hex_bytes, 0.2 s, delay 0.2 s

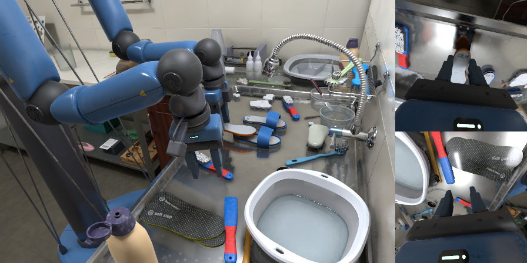R -16 367 410, 12 99 3, -99 12 12, 41. L 37 428 692, 13 99 -7, 44 0 90, 38. Base. Camera 478, -5 55 84, 100 10 0

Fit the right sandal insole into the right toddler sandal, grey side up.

8008008008008008009117198098257E9835800A36800800800
